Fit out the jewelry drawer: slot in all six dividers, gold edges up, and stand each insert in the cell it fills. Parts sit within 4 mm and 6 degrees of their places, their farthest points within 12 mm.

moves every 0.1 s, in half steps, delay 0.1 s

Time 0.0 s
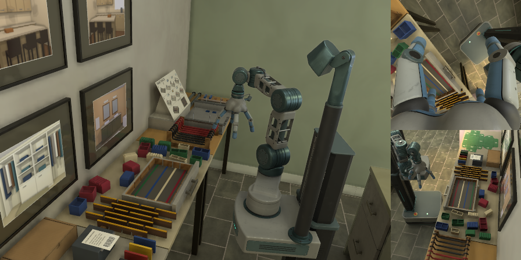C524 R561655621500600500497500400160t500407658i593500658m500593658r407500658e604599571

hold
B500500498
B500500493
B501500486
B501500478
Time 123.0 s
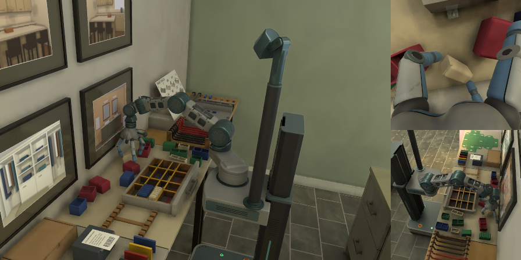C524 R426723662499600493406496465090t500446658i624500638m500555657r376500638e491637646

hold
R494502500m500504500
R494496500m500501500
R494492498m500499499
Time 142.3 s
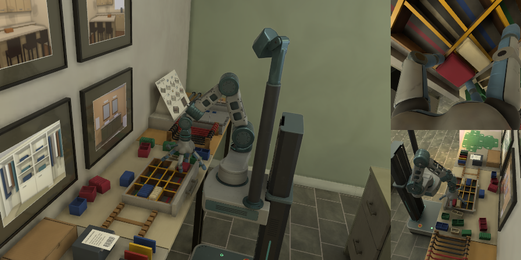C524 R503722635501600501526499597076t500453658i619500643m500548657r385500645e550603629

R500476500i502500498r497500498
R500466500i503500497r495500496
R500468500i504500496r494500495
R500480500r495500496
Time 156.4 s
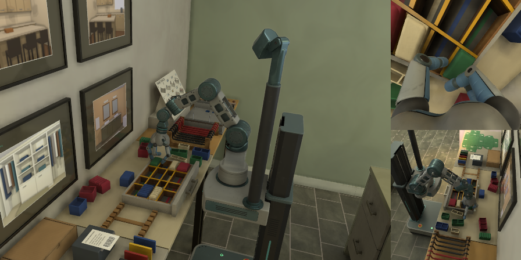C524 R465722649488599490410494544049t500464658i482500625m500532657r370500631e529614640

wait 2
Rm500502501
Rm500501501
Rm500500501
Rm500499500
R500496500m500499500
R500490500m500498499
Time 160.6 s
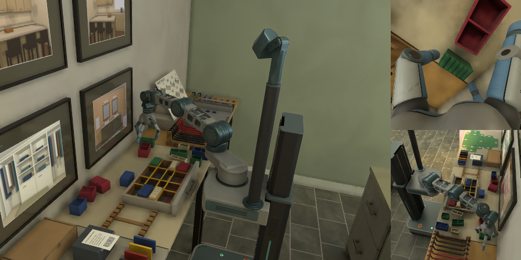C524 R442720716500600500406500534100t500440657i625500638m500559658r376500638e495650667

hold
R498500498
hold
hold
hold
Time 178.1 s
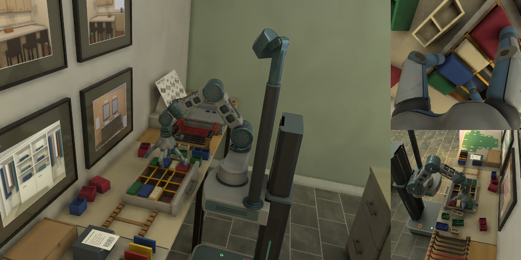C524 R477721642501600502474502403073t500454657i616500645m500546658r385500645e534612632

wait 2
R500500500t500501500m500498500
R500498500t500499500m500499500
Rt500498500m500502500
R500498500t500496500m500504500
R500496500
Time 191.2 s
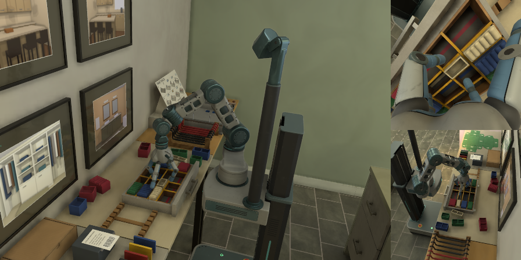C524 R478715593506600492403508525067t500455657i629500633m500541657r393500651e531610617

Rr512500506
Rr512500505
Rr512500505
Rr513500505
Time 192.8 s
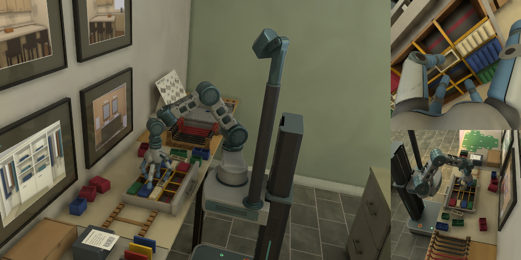C524 R469715593504600494401504510071t500455657i627500635m500545657r467500666e525612616

R424500498502468506500r518500494e452520493
R418500498500466508500r517500493e446528493
R412502497501464510500r517500492
R408502497501462510500r516500492
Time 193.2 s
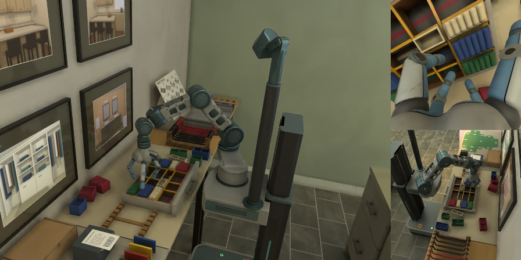C524 R453715592501600496401500487071t500455657i627500635m500545657r488500660e514617615

R406500497501462510500r512500492
R406500499501462510500r508500494
R410500499499462510500r505500495
R414500499498464508500r505500495
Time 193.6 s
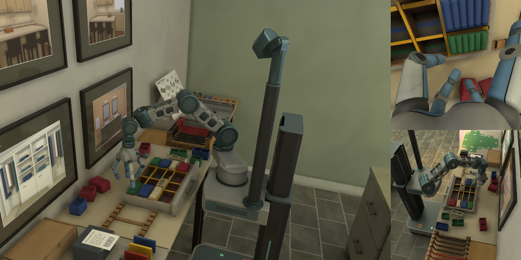C524 R434715592496600495409495460071t500455657i627500635m500545657r504500651e501624613

R420500498498466508500r504500495
R428500498498470508500r504500495
R438498499496472508500r503500495e458532502
R448498499496476506500r503500495e466532504
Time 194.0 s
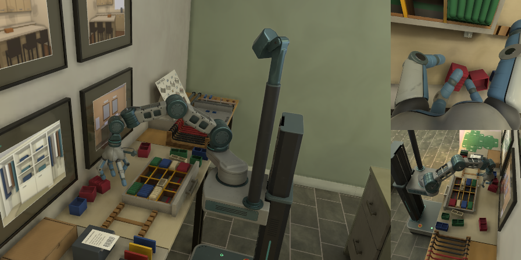C524 R417715591493599493422490438071t500455657i627500635m500545657r509500645e489630612

R456500500498480506500r503500495e468524500
R466504500498486504500r503500495
R476508499498490504500r503500494
R486514501498494502500r503500494
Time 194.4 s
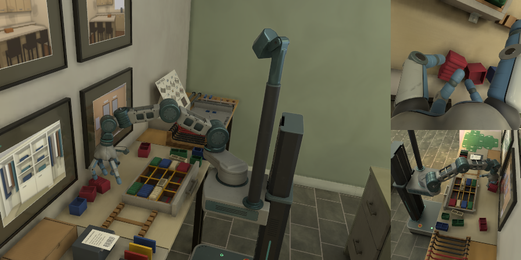C524 R407715591491599490433486427071t500455657i627500636m500545657r512500639e482635612

R492522498500496502500r503500494
R494524498r503500494
R498516500r502500494
R500508502r502500494
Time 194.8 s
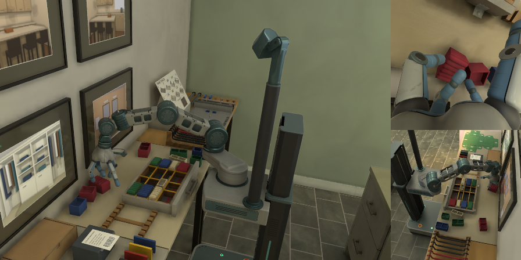C524 R405719591490599489435485425071t500455657i627500636m500545657r516500632e479638612

Rr502500495
hold
hold
R500504500i501500499
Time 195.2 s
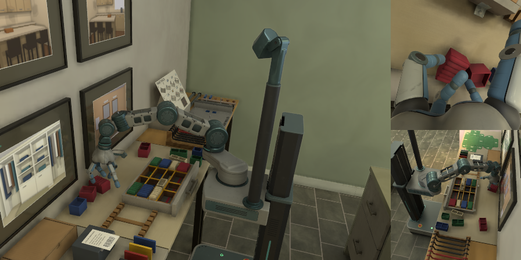C524 R405721591490599489435485425071t500455657i627500636m500545657r518500626e479638612

R500510498
R500520498
R500526500i501500499
R500522500
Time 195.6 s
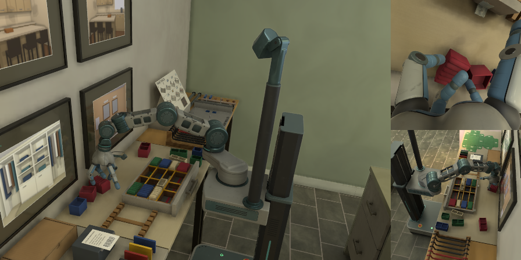C524 R405723591490599489435485425071t500455657i627500635m500545657r518500626e479639612

R500514500
R500506500i501500499
hold
hold
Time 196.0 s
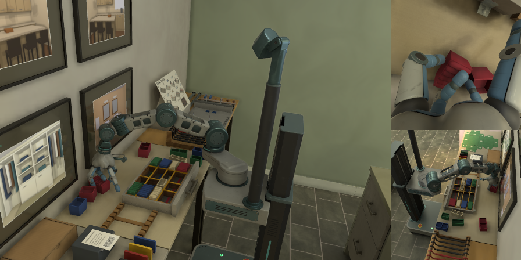C524 R405726591490599489435485425071t500455657i628500634m500545657r518500626e478641612

Ri501500499
hold
Rt500505501i501500499m500497501
Ri501500499
Rt500506500i501500498
Rt500505499m500496500
Ri499500500m500495500
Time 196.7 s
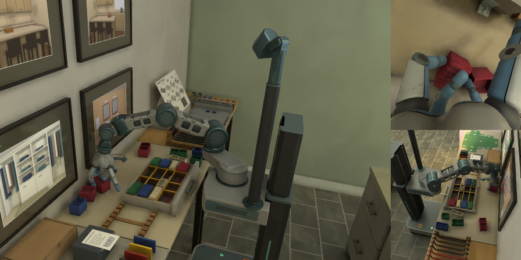C524 R404726591490599489435485425064t500460658i630500632m500542658r518500626e478641612

Rt500502500i499500501
Rm500496499
Rt500502500m500494499
hold
Rt500503499m500494498
Rt500504499
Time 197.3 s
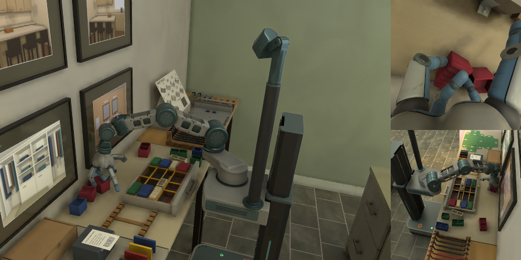C524 R404726591490599489435485425057t500462658i626500636m500538658r518500626e478641612

Rt500505499
Rt500505499
R502498500
R508490498
R518480495
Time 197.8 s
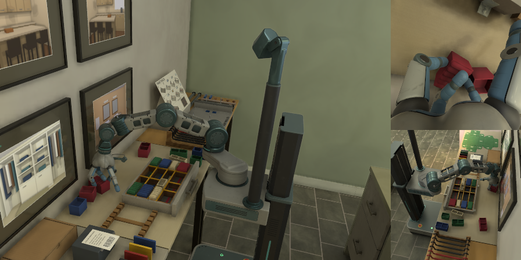C524 R405726591490599489435485425056t500463658i626500636m500539658r518500626e479641612

R543472486
R565470477
R559478475e550472497
R535490480
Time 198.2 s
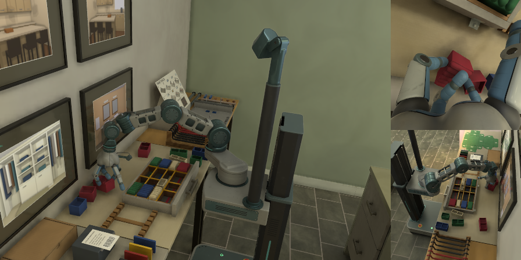C524 R413721588490599489435485425056t500463658i626500636m500539658r518500626e486634612

R513500485500498498500
R505500490
R504506494
R504510496
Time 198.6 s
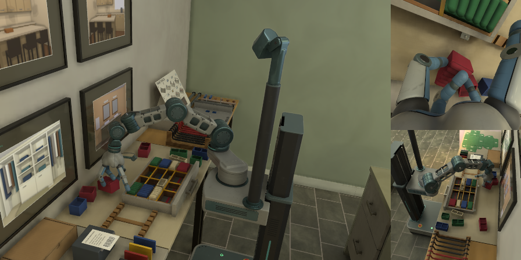C524 R418720584490599489436485425056t500463658i626500636m500539658r518500626e490633611

R504512498
R502508500
R500504500
hold
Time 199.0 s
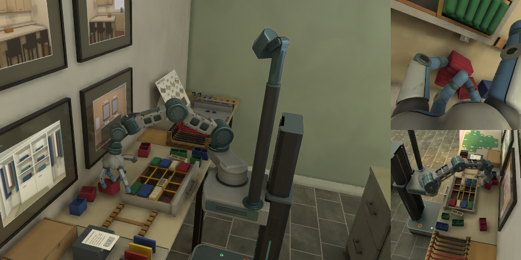C524 R418722584490599489436485425056t500463658i626500636m500539658r518500626e489633610

hold
hold
R502500500502500502500
R502500500506500506500
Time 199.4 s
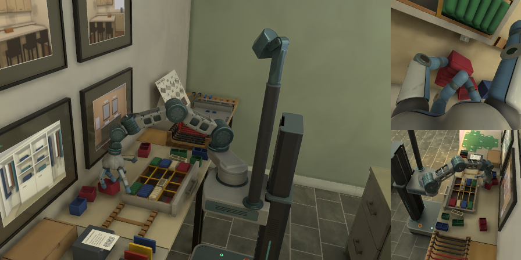C524 R418723584490599489436485425056t500463658i626500636m500539658r518500626e489634610

R502500498513500511500
R502500498515502513500
R504502498513500509500
R502506502
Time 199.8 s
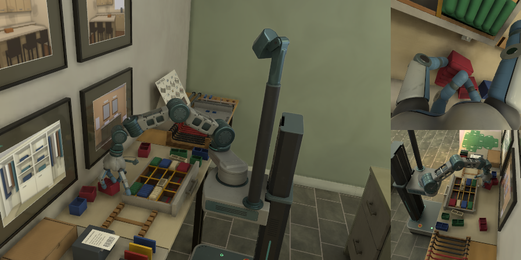C524 R418723584484599496436486424056t500463658i626500636m500539658r518500626e493632607

R500506500502500502500
R500506500
Rt500499500m500497500
Ri498500501m500496500
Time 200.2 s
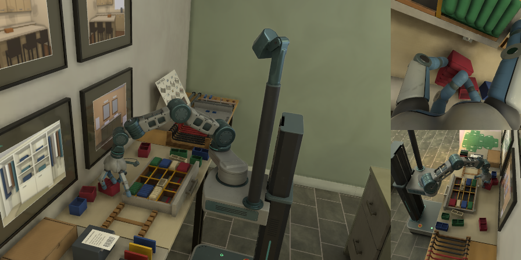C524 R418724584482598498437487424056t500463658i627500635m500539658r518500626e493632606

hold
Rt500501499i498500501m500496500
Rt500503499i501500500m500495499
Rt500495499m500503499
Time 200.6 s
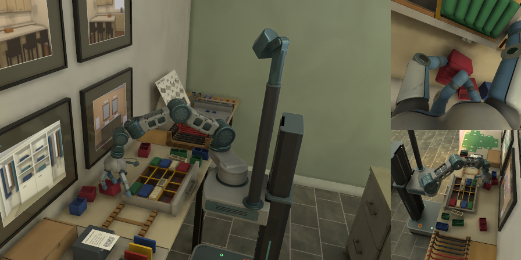C524 R419724584483599498437487424057t500461658i624500637m500538658r518500626e493632606

Ri501500499m500502499
Rt500494500i501500499
Rt500497500i502500498m500504500
Rt500500501
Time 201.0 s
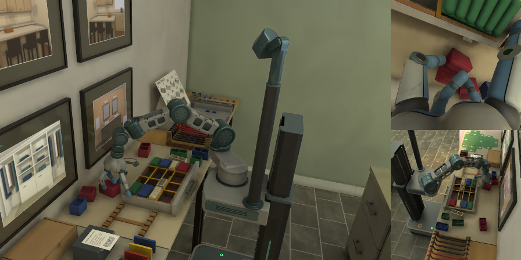C524 R418724584483598498437487424064t500456657i627500635m500539657r518500626e493632606

R500502500i502500498m500502501
R500502500t500502501i502500498
Rt500501500
hold
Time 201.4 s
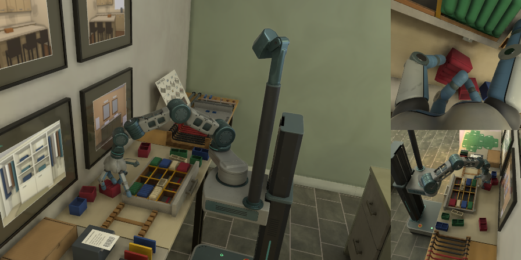C524 R418724584482598498437487424066t500457658i630500632m500542658r518500626e493632606

Ri501500499
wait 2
R500494500
R500488500
R500478500
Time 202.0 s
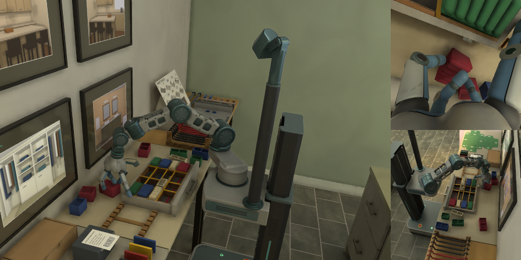C524 R418724584482598499437487424066t500457658i631500631m500542658r518500626e493632606

R500470500m500501500
R500472500m500501499
R500482500
hold
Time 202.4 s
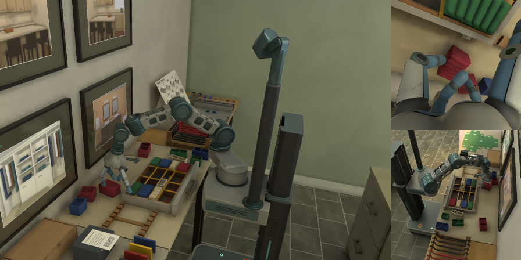C524 R419719584482598499437487424067t500457658i631500631m500542658r518500626e494630606

hold
hold
R502490500500500498500
R506478498500500496500
R512464497502500492500
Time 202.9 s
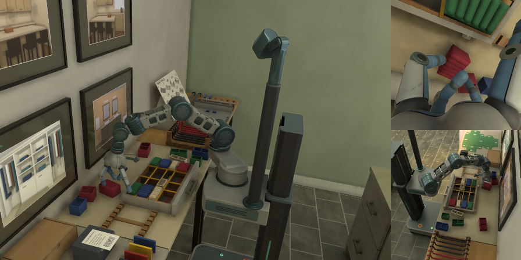C524 R419717584482598499437488424067t500457658i631500631m500543657r518500626e495629606

R518458495501500486500
R524468493501500482500
R526486493501500480500
R522500493501500484500
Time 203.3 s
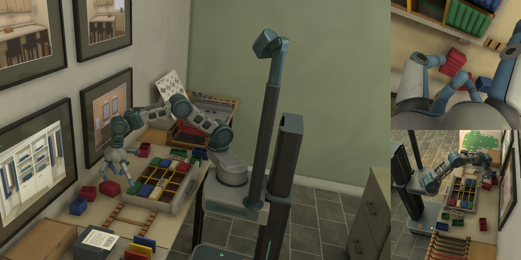C524 R422710583491600499436494424067t500457658i631500631m500543657r518500626e494626606

R516508495501500488500
R510512497
R502510500e498510500
R500506500e498510500
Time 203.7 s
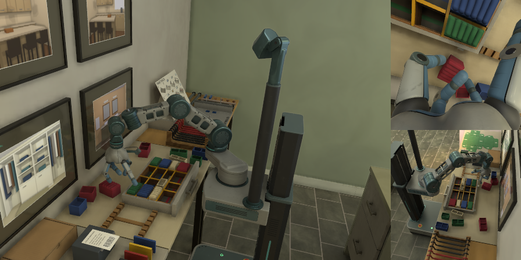C524 R426711582500600500436500424067t500457658i631500631m500543657r518500626e492627605

hold
hold
hold
Rt500494500i494500507m500506500r475500524
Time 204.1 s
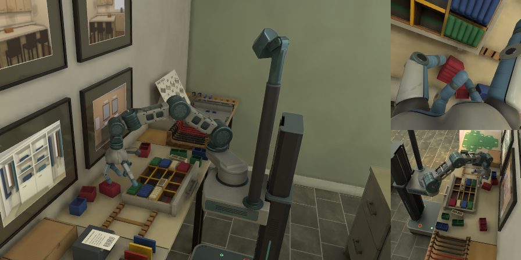C524 R426712582500600500436500424067t500457658i631500631m500543657r518500626e492628605

R500500500500496500500t500484500m500517500r404500537
R500500500500488500500r366500513
R500500500500478500500m500511500r387500494
R500500502500468500500
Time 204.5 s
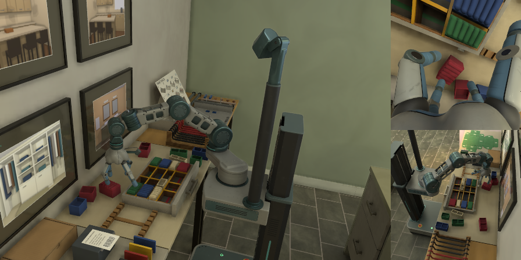C524 R426712582500600500440500420095t500443658i625500637m500557658r421500662e492628605

R498500502500464500500
R498500500500462500500r489500491
R496500500500460500500r492500493
R494498502500460500500
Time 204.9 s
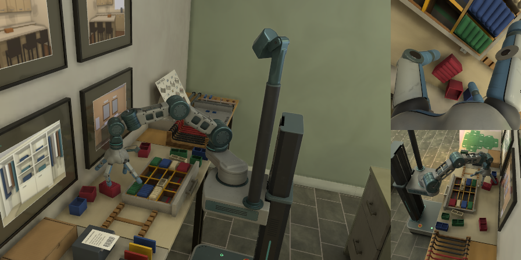C524 R426712582500600500464500407098t500441658i624500638m500559658r381500642e492628605

R492498502500462500500
R492500502500462500500
R490502503500462500500e492514500
R486500505500460500500
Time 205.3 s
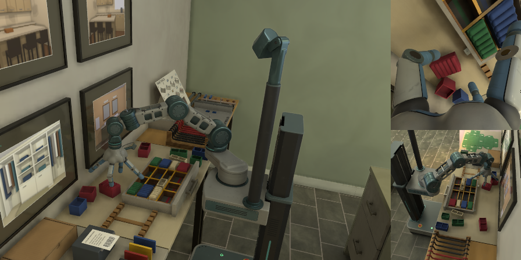C524 R424712583500600500492500400099t500441658i624500638m500559658r376500638e490628605

R484500505500460500500
R482500505500462500500
R484500505500462500500
R482500507500462500500
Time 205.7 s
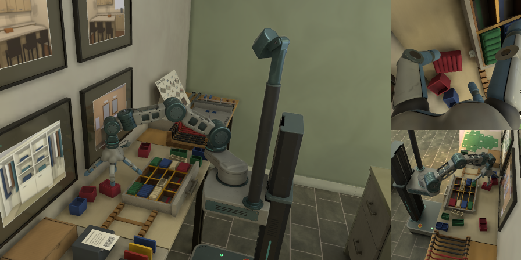C524 R421712584500600500520500402099t500441658i624500638m500559658r376500638e488631605

R482500505500462502500
R484500505500462502500
R486498505500460500500
R488500505500460500500
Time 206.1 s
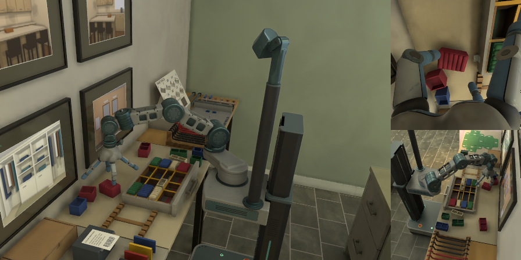C524 R417712585500600500547500412099t500441658i624500638m500559658r376500638e485632605

R488502503500462500500
R492502502500462500500
R494506502500462500500
R496516502500462502500
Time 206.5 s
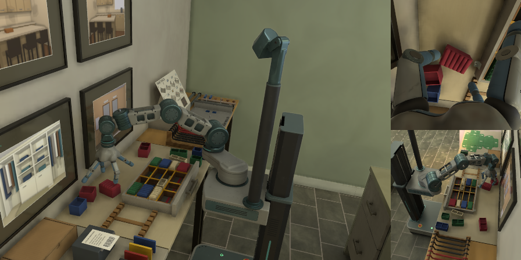C524 R415712585501600500570499429099t500441658i624500638m500559658r376500638e483633605

R496526500500464502500e498520500
R498532500500470500500
R498530500500478500500
R500520500500488500500
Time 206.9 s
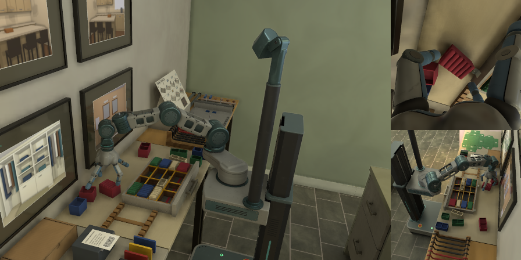C524 R415718586500600500585500448099t500441658i624500638m500559658r376500638e482636605

R502510500
R500504502
hold
hold
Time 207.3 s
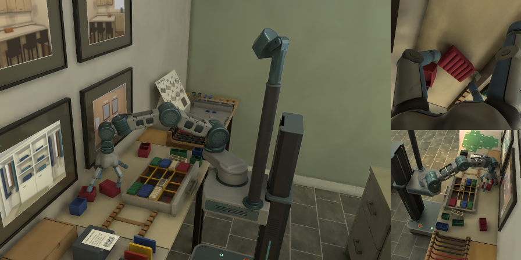C524 R415720586500600500587500451099t500441658i624500638m500559658r376500638e482637605

hold
R502502500
R504504500
R504510500
R504516502
R502522502
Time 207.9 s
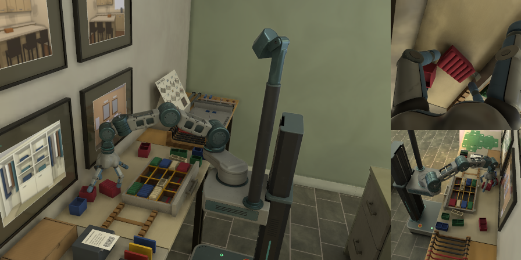C524 R415721586500600500587500451099t500441658i624500638m500559658r376500638e482637605

R500522500
R500518500
R500510500
hold
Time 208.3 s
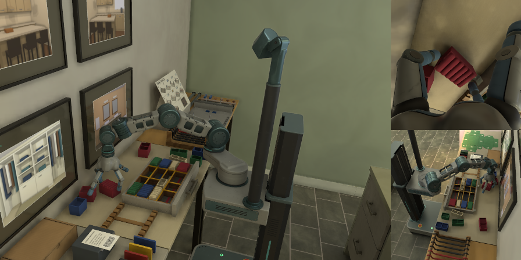C524 R415725586500600500587500451099t500441658i624500638m500559658r376500638e482639605

hold
Rt500505500m500495500
hold
Rt500505500m500495500
Rt500505500m500495500
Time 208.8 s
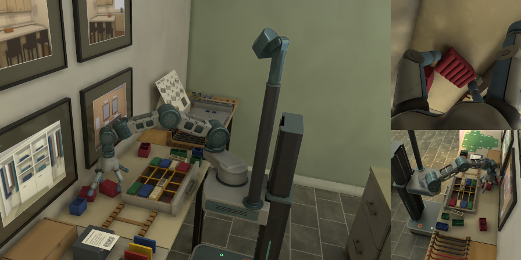C524 R415725586500600500587500451092t500445658i624500638m500556658r376500638e481639605

Rt500505500m500495500
Rt500505500m500495500
Rt500502499i499500501m500496499r501500501
Ri497500503r504500503
Ri496500503r506500505
Ri496500503r506500505
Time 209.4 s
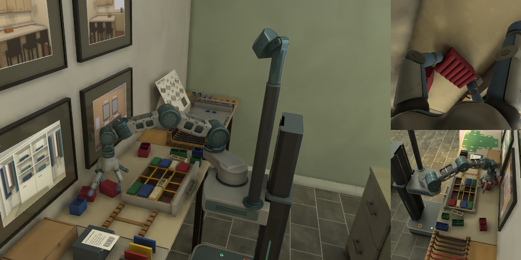C524 R415725586500600500587500451086t500448657i624500639m500553657r377500639e481639605

Ri497500503
Rt500503500i495500504r504500503
hold
hold
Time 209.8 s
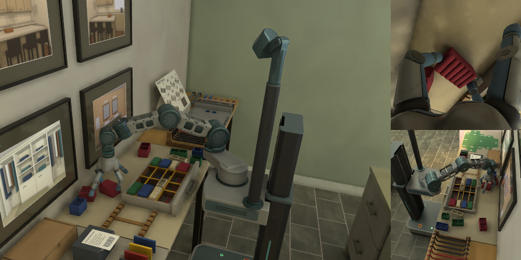C524 R415726586500600500587500451086t500448657i619500643m500552657r383500644e481639605

R502492500
R502480500500502500500
R506454498500508500500i499500501m500496500
R512434497500516500500
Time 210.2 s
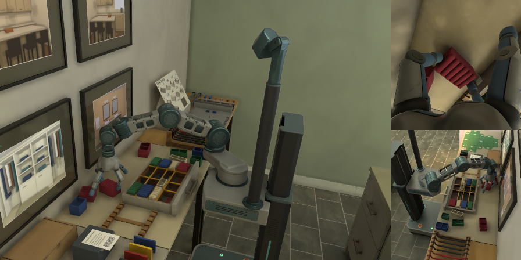C524 R416724586500600500587500450086t500448657i615500645m500553657r385500645e482638605

R522426495500524500500
R534432492500532500500
R549456487500536500500
R563478485500538500500e554474505
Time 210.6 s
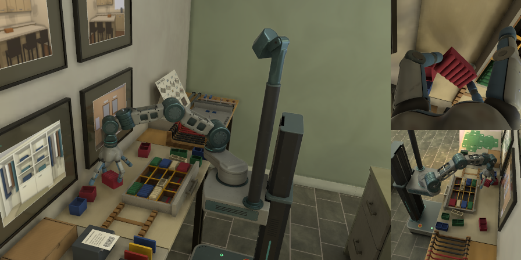C524 R420710585500600500577500437086t500448657i615500646m500553657r385500645e488630606

R577494482500540498500
R589498479500540498500
R599498475500538498500
R605498472500538498500
